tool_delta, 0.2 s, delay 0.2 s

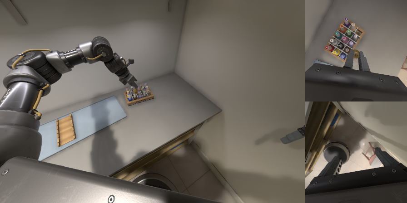R 565 386 140, 0 100 0, 98 0 -18, 110. L -118 427 529, 32 90 30, 69 0 -73, 15. Base. Head 10 48. Camera 614, 0 74 67, 100 0 0

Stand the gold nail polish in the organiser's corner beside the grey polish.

R500500500 L580504545504500492485 B500500500 E500500
